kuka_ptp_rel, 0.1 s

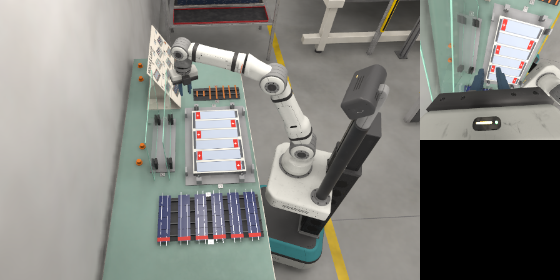R joints -2 23 63 0 95 55, 614 23 335, -1 0 -100, -79 -61 1, 26. Torso joints 431. Base. Camera 203 972 1322, 18 -58 -79, -95 -30 0

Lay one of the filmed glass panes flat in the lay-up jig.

PTP_REL {A1 -1.35, A2 3.77, A3 -6.17, A4 0.18, A5 2.35, A6 4.95}
